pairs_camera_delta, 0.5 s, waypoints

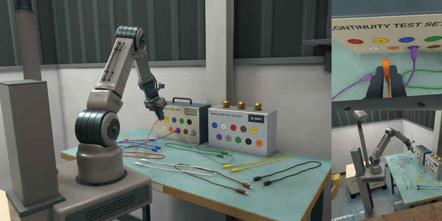R -25 35 1534, 31 77 56, 82 8 -57, 11. Base. Camera 450, -4 -98 -18

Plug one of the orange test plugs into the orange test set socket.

position x=+19 y=+68 z=+11 rotation rx=+0.1 ry=+3.0 rz=+0.5 grip=-11 | base forward=+0 left=+0 turn_left=+0.0
